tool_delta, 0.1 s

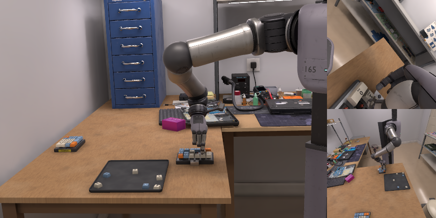R 111 415 1245, 0 100 0, -11 0 -99, 11, tips 12 23 105, 13 56 106, 5 37 59, -8 34 52. Base. Camera 464, -1 21 98, 100 5 0

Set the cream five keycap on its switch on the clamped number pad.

R477527490500500496507t500495500i500505500m500499503r500500503 B500500500
